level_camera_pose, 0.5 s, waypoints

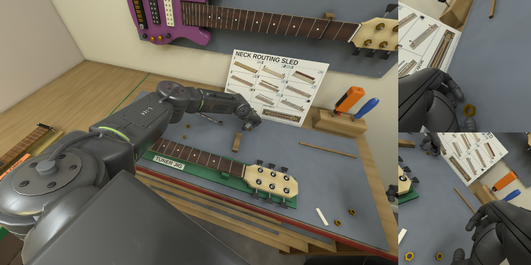R 490 434 90, 0 100 0, 8 0 100, 18, tips 14 18 90, 14 61 91, 5 36 62, -8 34 55, -18 33 50. L 248 597 487, 0 100 0, -93 0 -38, 19, tips 13 -17 91, 14 -60 91, 5 -37 62, -9 -33 56, -18 -33 50. Base. Head 33 52. Camera 617, 0 79 61, 100 0 0
R622608272500600500508500600018t500500500i500500500m500500500r500500500l500500500 L562649372500600500407500462019t500500500i500500500m500500500r500500500l500500500 B500500500 E500500

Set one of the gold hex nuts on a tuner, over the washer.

R622608273500600500508500600019i501500500l500500499 L562652372501600500407501463009t501494499i501510500m500500499
